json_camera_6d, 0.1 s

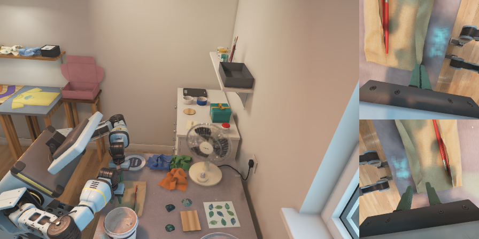R -332 425 1331, 1 77 63, 100 1 -3, 34. L -344 351 1502, 0 92 39, -100 -1 4, 2. Base. Camera 1129, 6 -85 -52
{"right": {"position": [-0.332, 0.425, 1.331], "rotation": [0.033, -0.634, 0.773, 0.999, 0.010, -0.034], "gripper": 0.034}, "left": {"position": [-0.344, 0.351, 1.502], "rotation": [-0.038, 0.391, -0.920, -0.999, -0.011, 0.037], "gripper": 0.002}, "base": [0.000, 0.000, 0.000]}

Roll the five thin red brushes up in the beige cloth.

{"right": {"position": [-0.334, 0.428, 1.337], "rotation": [0.035, -0.630, 0.776, 0.999, 0.024, -0.026], "gripper": 0.062}, "left": {"position": [-0.344, 0.351, 1.502], "rotation": [-0.038, 0.391, -0.920, -0.999, -0.011, 0.037], "gripper": 0.003}, "base": [0.000, 0.000, 0.000]}
